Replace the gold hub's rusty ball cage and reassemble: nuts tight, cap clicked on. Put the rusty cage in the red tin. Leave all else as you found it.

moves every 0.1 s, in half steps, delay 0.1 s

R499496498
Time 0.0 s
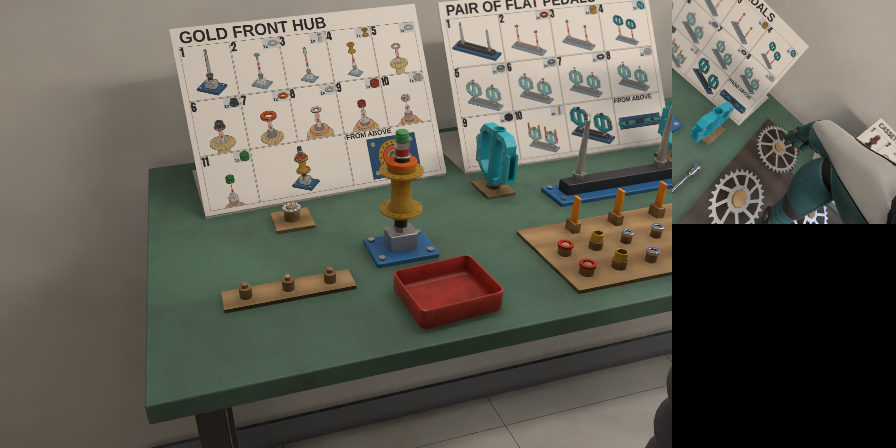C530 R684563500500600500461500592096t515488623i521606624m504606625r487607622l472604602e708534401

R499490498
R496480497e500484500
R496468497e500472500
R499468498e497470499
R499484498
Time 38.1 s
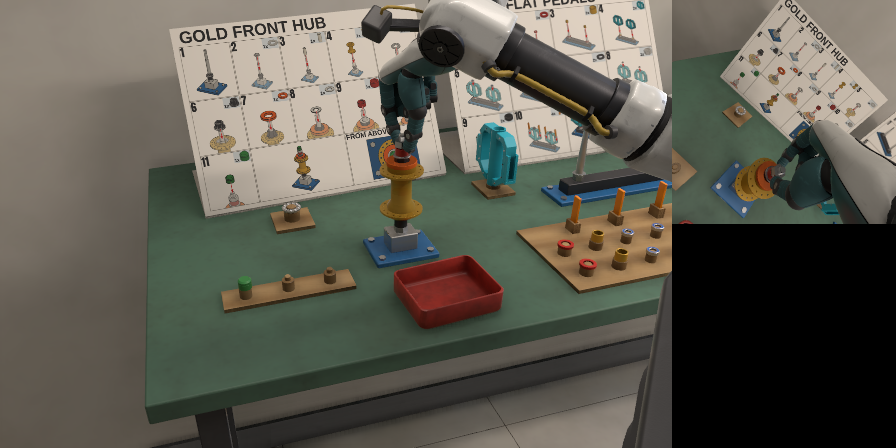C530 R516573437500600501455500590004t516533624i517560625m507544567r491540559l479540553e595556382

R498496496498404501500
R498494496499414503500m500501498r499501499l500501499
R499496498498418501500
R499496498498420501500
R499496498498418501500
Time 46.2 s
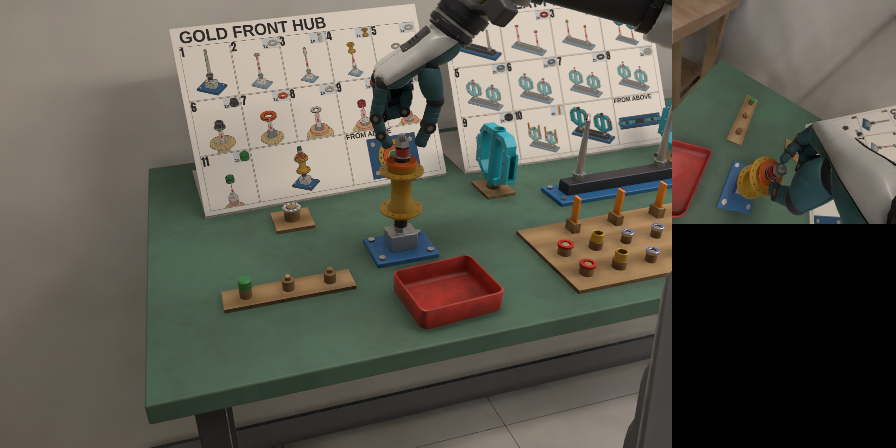C530 R517573437501600500400501496015t515526624i515569625m507544568r490540561l478540554e608534397

R498498496501584502500i500498500
R498498496500588500500m500500502
R499498498500596500500r500500501
R497498499500604500500
R498498496501608497500
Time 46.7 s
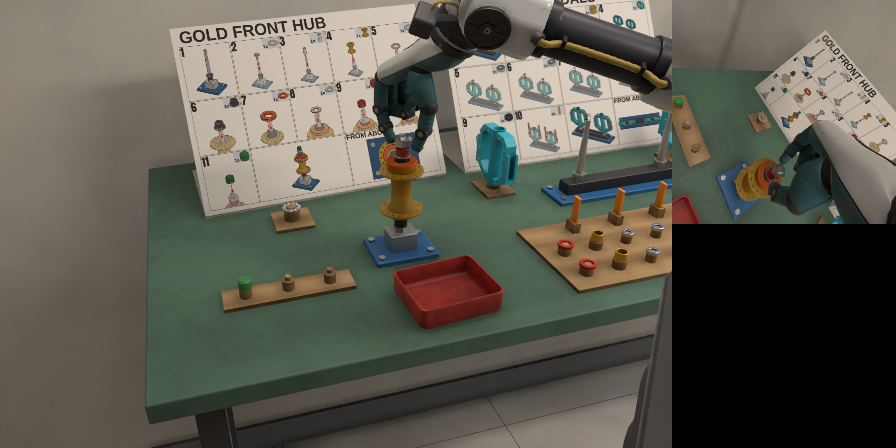C530 R516572437499600500427500568015t515526624i515568625m507544574r490541566l479539559e602550387

R497498495500608496500
R497498495499608498500
R497500495499608498500
R499498494498590496500
R499498494498566496500
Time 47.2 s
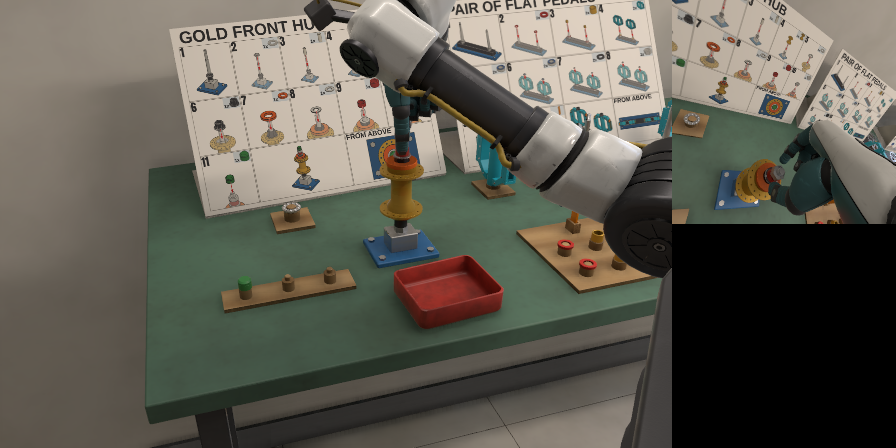C530 R516572437499600501527500596015t515526624i515568625m507543574r490540566l479539559e566563369

R500498496501536497500
hold
R500494496500502500500
hold
Rt500504500i500496500
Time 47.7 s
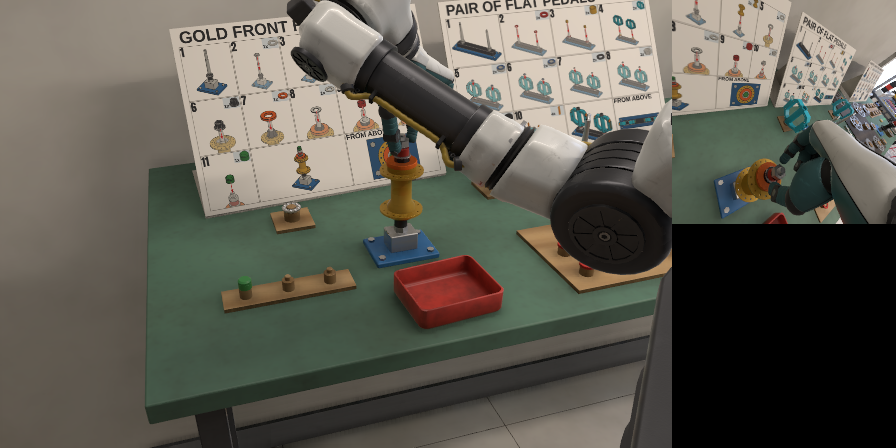C530 R516572437500600501555499583015t515526624i515568625m507543574r490540566l479539559e557561368

R499498498
Rt500504500i500495500
Rt500504500i500495500
R503496496500498500500t500504500i501495500
R503496496500490500500t500504500i501496500
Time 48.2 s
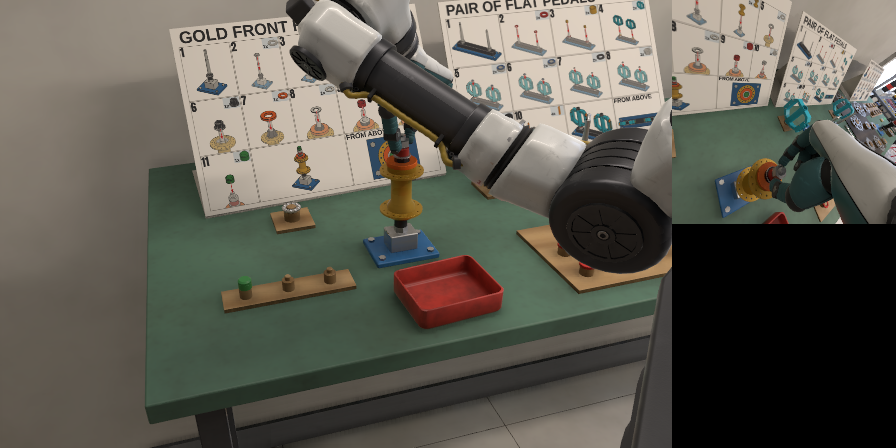C530 R516573437500600500555500583009t515530624i515564625m507544574r490540566l479539559e556560368

R501496497500478500500t500502499i500497499
R501496497500456500500t500508497i501491497m500500498r500500498l500501499
R501498497500430500500t501514495i502485494m500500497r500500497l500500497
R502496499500408500500t501516495i503483494m500500497l501500497
R502496499500394500500m500500497r500500497l501500497
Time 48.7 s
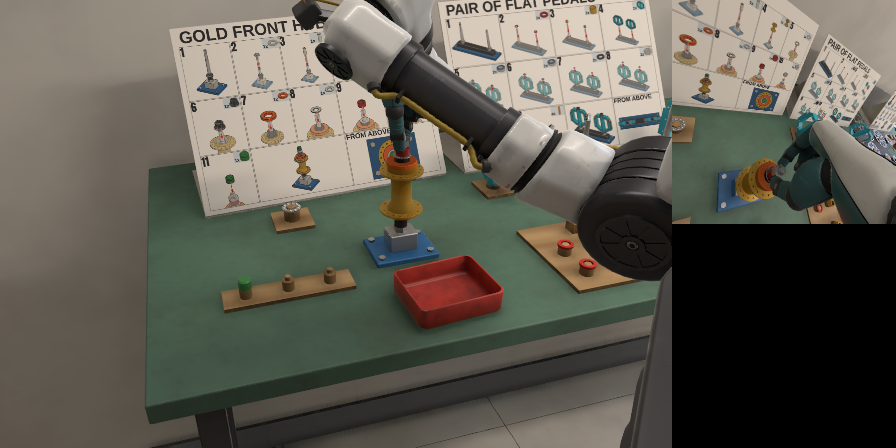C530 R516573437500600500525500597004t515533624i516560625m507544572r490541565l479539558e565563369

R502496499501390502500m500500497r500500497
R501496497501392502500m500500497l500500498
R500496496498396501500i502486495m500500497r500500497l500500498
R500496496498398501500
R500496496498404501500i503484494m500500497r500501497l500501498
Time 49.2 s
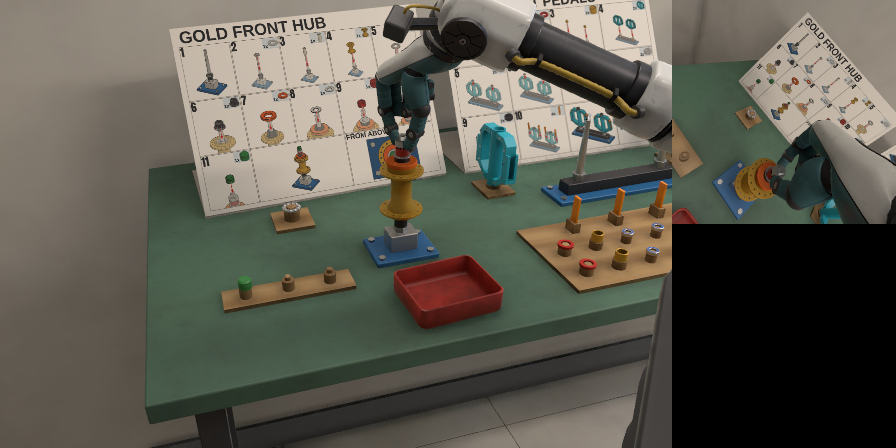C530 R516573437501600501433500574004t516533624i516560625m507544568r490540561l479539554e601551386

R500496496498414501500
R499496498498420501500m500500497r500501498l500501498
R500498500498420501500
R499496498498420501500
R501496497498418501500m500501499r499501499l500501499
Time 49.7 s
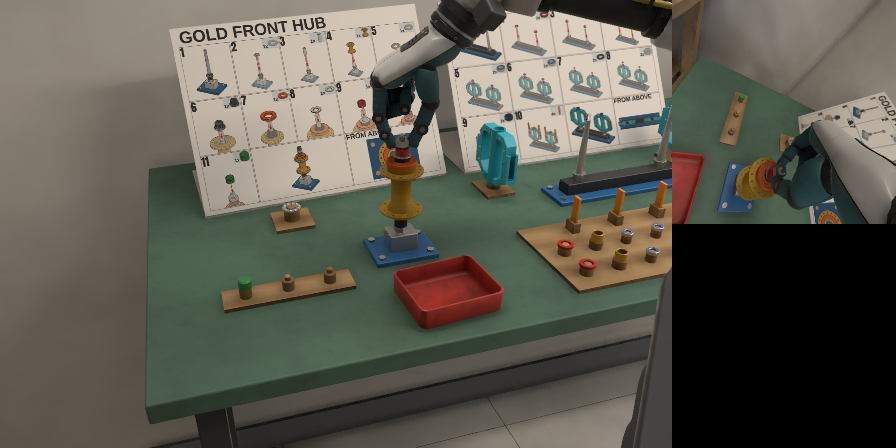C530 R516573437501600501400501502003t515534624i516561625m507544564r490541557l479540552e608534397

R502498499500410500500
R499498498500404500500
R500496496500412500500
R500496496500430500500
R500496496499456498500
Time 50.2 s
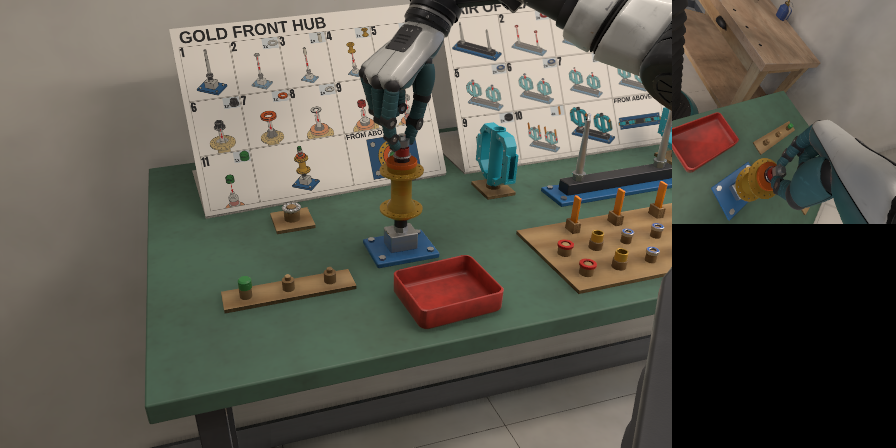C530 R516573437499600500430499429004t515534624i516560625m507545563r490542556l478541551e582539399

hold
hold
hold
hold
R503496496502502499500t502513496i501487496r500501499
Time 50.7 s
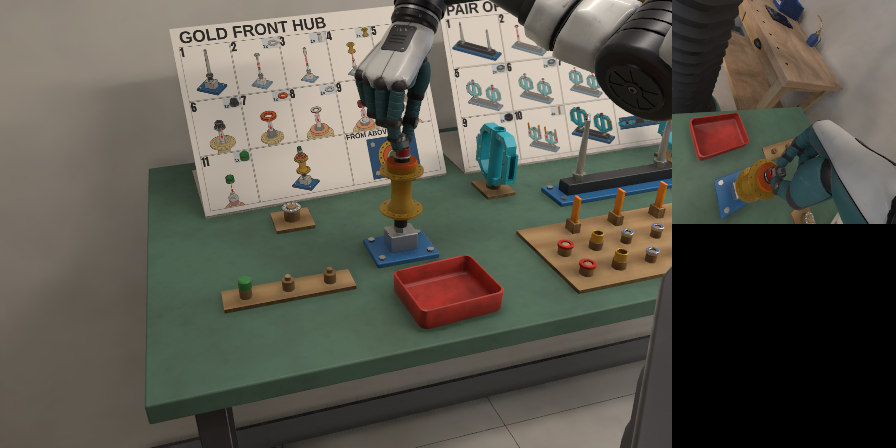C530 R516573437500600499445499416004t515533624i517560625m507545563r490542556l478541551e574538398

R503496496502512499500t501506498i500494498
R504498498502550499500t500499500i500501500r500499500
R504498500501588502500t500497500i500503500r500499501
R504496498501598502500t500495500i500504500
R503496496501594502500t500494500i500505500m500498503r500499502l501498502
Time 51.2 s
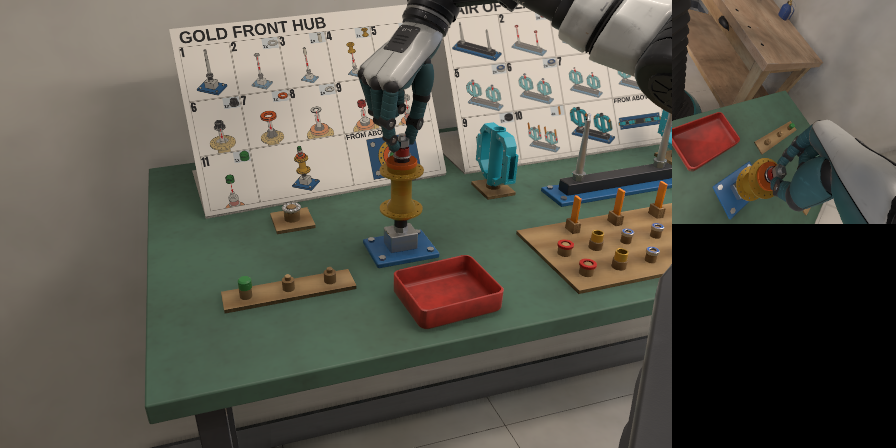C530 R516573437501600500420501441007t514532624i516563626m507545563r490542556l478541551e588539399

R498496496499582503500i500505499m500498505r500499506l501498505
R496494497499564503500m499499509l500499504
R496496497501546502500i499501500m499500506l500499506
R496498497501532502500m500501505r500500502
R499498498500520500500m500500502r500500502
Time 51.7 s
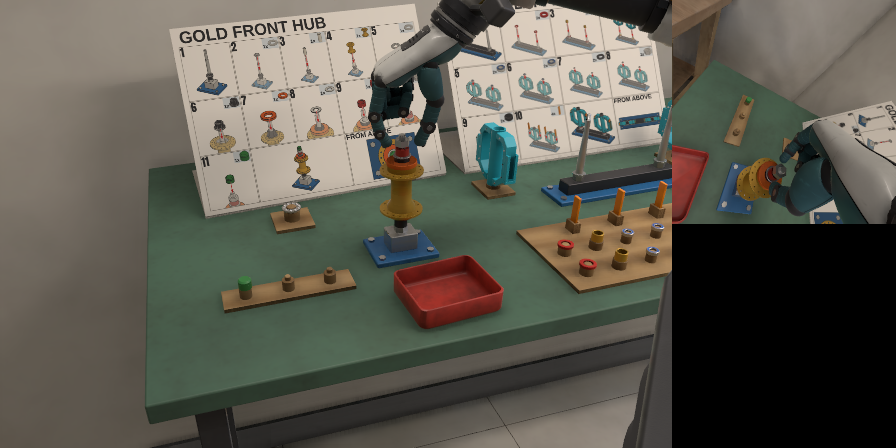C530 R516572437500600500400500504015t514526624i516569625m506543571r490541562l478539556e609534398

Rm500500502r500500502l501500502
Ri500499500r500500502
Rr500500502
hold
R498496496t501509500i501490500m500501501
Rt501503500i501495499m500501500l500500499
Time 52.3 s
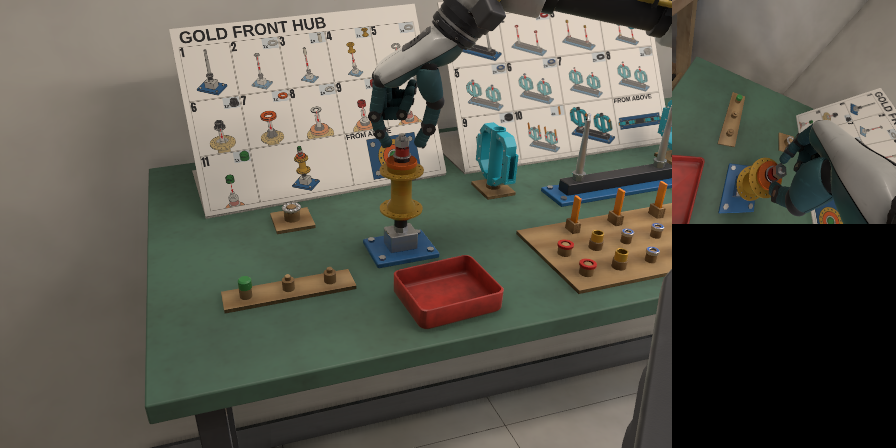C530 R516573437500600500401500513015t514526624i515568625m506543573r490541566l479539560e610533397

Rt500502501i500496500m500500501l500501500
R499498498t500503500
R499498498500494500500t500503500i499501500
R499496498500486500500i500499500
R499496498500466500500t500506498i501492498m500500499r500500499l500500499
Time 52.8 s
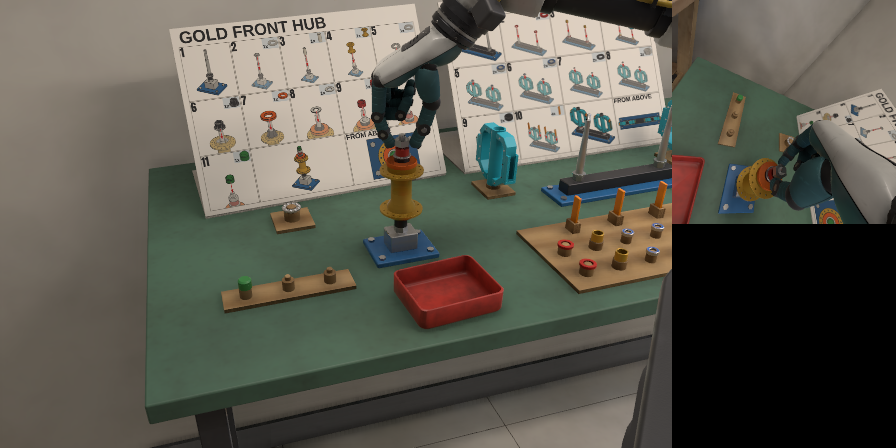C530 R516572437500600500401500511006t515532624i515563626m506543575r490541566l479539560e610534397

R499498498500442500500t501512496i502486496m500500497r500500497l500500497
R499498498500424500500t501516495i503482494
R499498498502410499500m500500497r500500497l501500497
R499496498500408500500m500500497r500500497l501501498
R498496496500424500500t501514495m500500497l501501498
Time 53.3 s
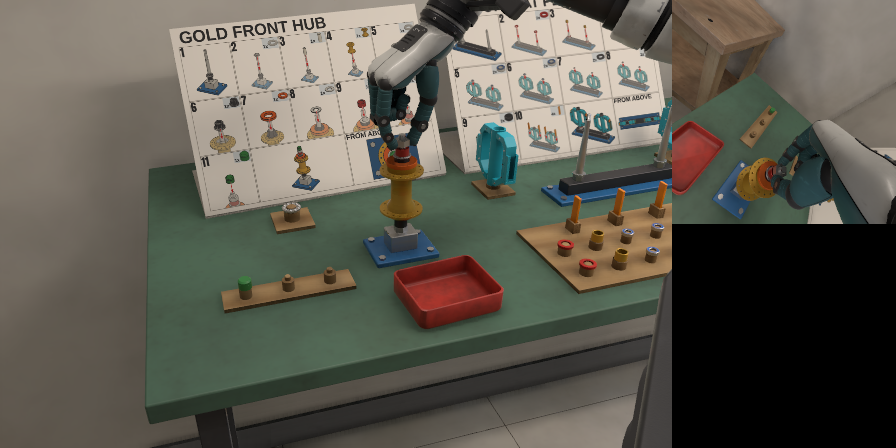C530 R516573437500600500406500465003t515535624i516562625m506543572r490541563l478540557e595538399

R500496496500444500500m500500497r500500497l500500498
R500492496502470499500
R501490497502490499500t503515495m500500497r500501497l500500498
hold
Rm500500497r500501498l500501498
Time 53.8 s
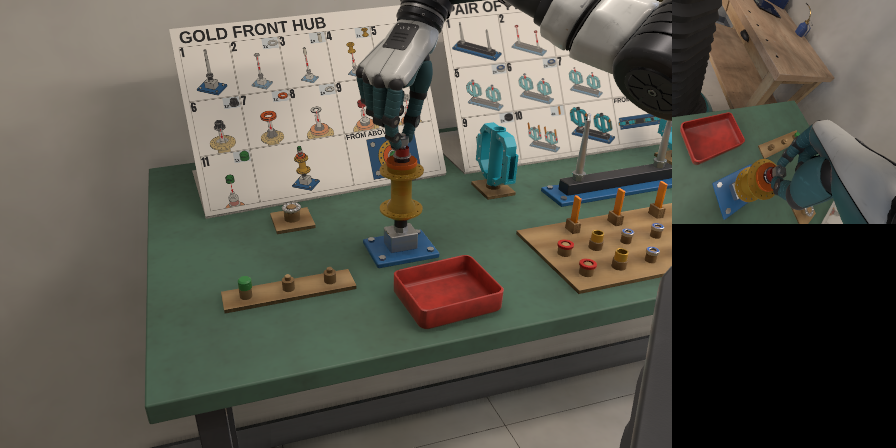C530 R516572437499600500437499422003t514534624i516560625m507543567r490541559l479540554e578538399

R501496497
Ri502486495m500501498r500501498l500501498
R501492497
R501476497t503513496i502488496m500501498
R500462496500504500500t503512496i501489496r499501499
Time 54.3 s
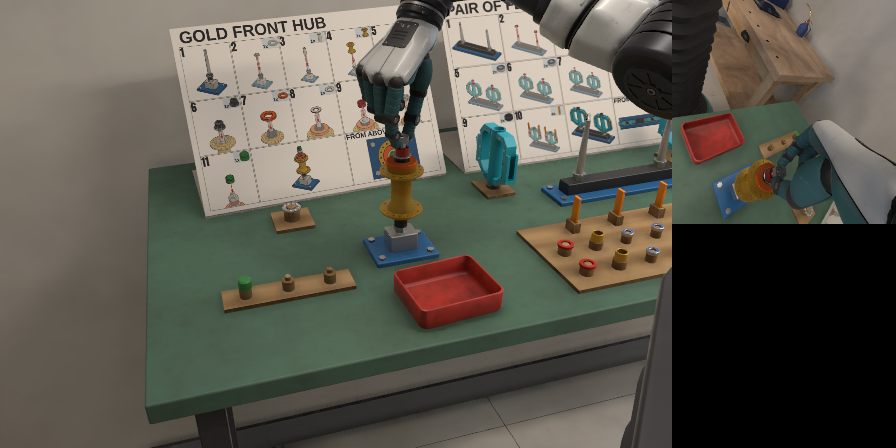C530 R516571437500600500437500422004t515534624i516560625m507544564r490542556l478541551e578538399

R489460488500512500500
R473470478500524500500t502511497i501490497
R444492461500540500500
R421510446500556500500
R409522437500568500500
